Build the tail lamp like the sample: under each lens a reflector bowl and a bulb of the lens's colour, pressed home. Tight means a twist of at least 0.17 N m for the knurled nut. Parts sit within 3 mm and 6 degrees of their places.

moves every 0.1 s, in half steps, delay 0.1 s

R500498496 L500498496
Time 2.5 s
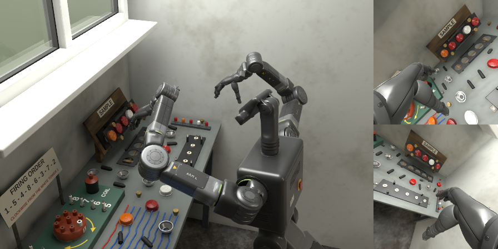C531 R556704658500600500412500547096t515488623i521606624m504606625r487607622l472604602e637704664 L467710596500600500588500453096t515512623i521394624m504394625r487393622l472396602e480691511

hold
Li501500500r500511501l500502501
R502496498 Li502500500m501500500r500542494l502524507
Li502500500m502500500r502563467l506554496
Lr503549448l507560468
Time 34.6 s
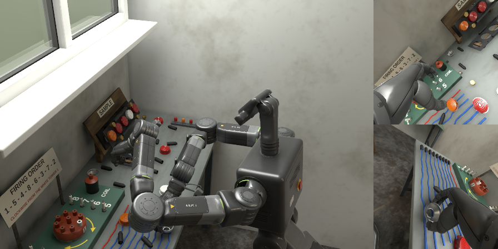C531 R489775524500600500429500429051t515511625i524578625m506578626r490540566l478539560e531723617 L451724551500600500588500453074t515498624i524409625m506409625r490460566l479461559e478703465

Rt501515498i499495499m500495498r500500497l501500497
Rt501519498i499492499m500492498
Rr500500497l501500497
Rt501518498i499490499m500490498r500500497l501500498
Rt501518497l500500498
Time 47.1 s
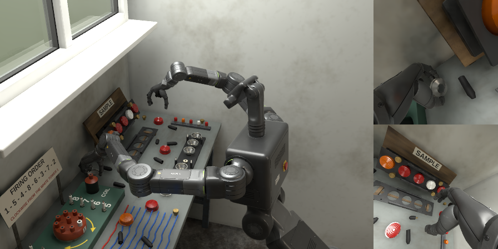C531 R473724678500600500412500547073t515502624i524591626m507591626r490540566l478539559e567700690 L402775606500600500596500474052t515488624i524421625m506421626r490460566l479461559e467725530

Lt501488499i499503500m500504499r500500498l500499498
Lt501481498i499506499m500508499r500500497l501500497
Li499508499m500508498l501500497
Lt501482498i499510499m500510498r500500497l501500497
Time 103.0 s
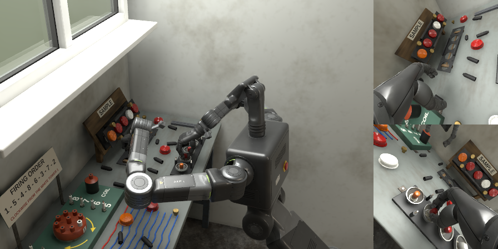C531 R508768634495600501400495501010t515533624i524558625m507559625r490543556l478542551e583719698 L453744599500600500553500415074t515498624i524409625m506409625r490460566l479461560e468713501

R502508500500510500500t503521493i498490496m499489495
R502508500502484500500t503522492i498489496m499489495
R502508502502468500500
R502508502500470500500
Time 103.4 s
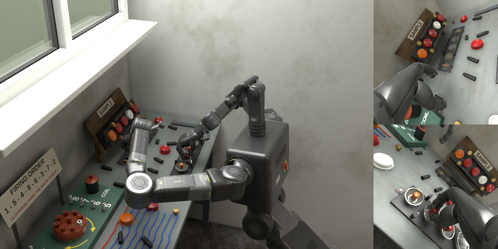C531 R508769633495600501400495503009t515533624i524557625m506559624r490543556l478542551e581719697 L453744599500600500553500415074t515498624i524409625m506409625r490460566l479461560e469712501

R502508502500490500500
R502508500500512498500
R502508498500514498500
hold
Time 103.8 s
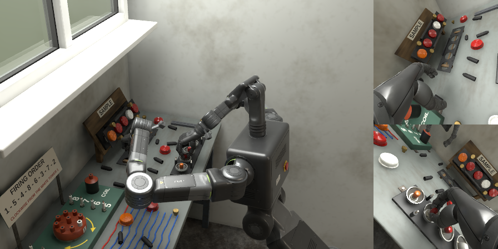C531 R508769634495600501400495499009t516534624i524557625m505559624r490543556l478542551e583719698 L453744599500600500553500415074t515498624i524409625m506409625r490460566l479461560e469713501

R502508500500502500500
hold
hold
R504510500t502526489i497487494m500487493
Rt502527488i497486494m500486493
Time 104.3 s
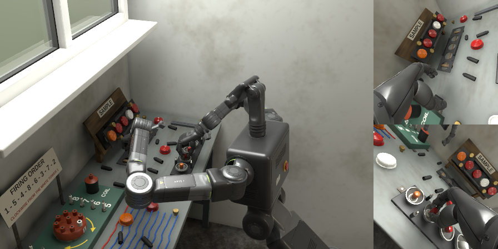C531 R508769634495600501400495500009t516534624i524557625m505559624r490543556l478542551e582719697 L453744599500600500553500415074t515498624i524409625m506409625r490460566l479461560e469713501

R504514500t502528488
R504518500
R506520500
R506520502
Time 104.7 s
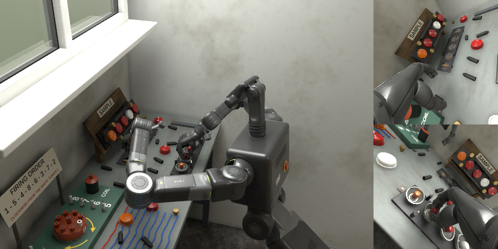C531 R508769634494600501400494500009t515534623i523557625m506559624r490543556l478542551e582720698 L453744599500600500553500415074t515498624i524409625m506409625r490460566l479461560e469713501

hold
hold
hold
R504520500t503529487
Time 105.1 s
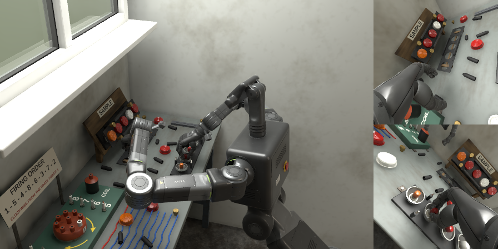C531 R508770634494600501400494500009t515534623i523557625m506559624r490543556l478542551e583720698 L453744599500600500553500415074t515498624i524409625m506409625r490460566l479461560e469713501

hold
R506522502
R506526502
hold
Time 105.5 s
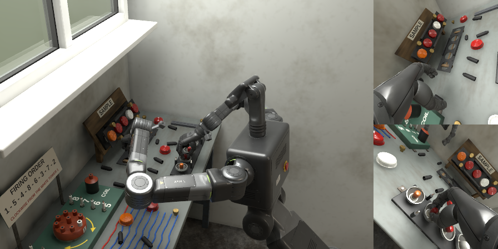C531 R508770634493600501400493500008t515535623i523558625m506559624r490543556l478542551e583720698 L453744599500600500553500415074t515498624i524409625m506409625r490460566l479461560e469713501

R506528502
hold
R504520502
hold
hold
